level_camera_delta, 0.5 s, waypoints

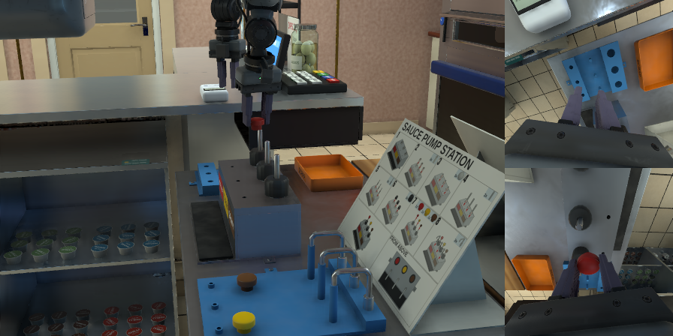R 3 314 1349, -6 99 15, -93 0 -37, 36. L -73 286 1681, 0 100 0, 93 0 -36, 26. Base. Camera 561, -1 31 95, 100 2 0

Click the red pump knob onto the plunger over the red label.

R504500574501496500490 L500500500499500500500 B500500500
